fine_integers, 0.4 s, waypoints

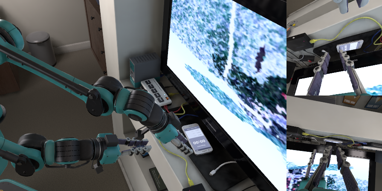R 706 250 82, 64 66 -39, -70 72 7, 16. L 834 283 110, 48 33 -81, -59 81 -2, 35. Camera 889 -229 757, -27 70 -66, 93 37 1
70594,25041,8248,-7193,18883,5616,1607,83448,28252,11021,-7944,24087,2328,3512

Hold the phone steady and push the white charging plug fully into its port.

75798,30696,6138,-7860,16858,6117,1327,93592,27842,6785,-8971,22510,2656,3010
